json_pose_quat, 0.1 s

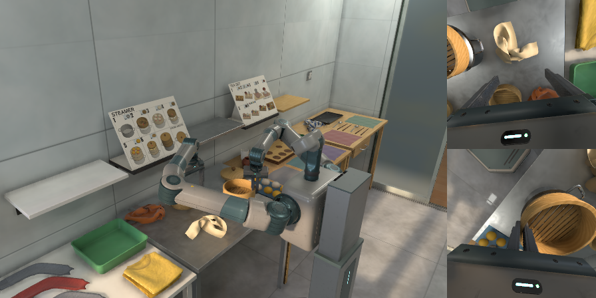R 429 -106 143, 16 -21 -96, 80 60 0, 8. L 595 210 205, 0 0 -100, 0 100 0, 128. Base. Camera -549 1257 1126, 61 -68 -40, -74 -67 1
{"right": {"position": [0.429, -0.106, 0.143], "rotation": [0.118, 0.441, 0.888, -0.060], "gripper": 0.008}, "left": {"position": [0.595, 0.210, 0.205], "rotation": [0.001, 0.001, -1.000, 0.000], "gripper": 0.128}, "base": [0.000, 0.000, 0.000]}

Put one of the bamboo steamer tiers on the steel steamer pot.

{"right": {"position": [0.429, -0.105, 0.138], "rotation": [0.118, 0.441, 0.888, -0.056], "gripper": 0.000}}
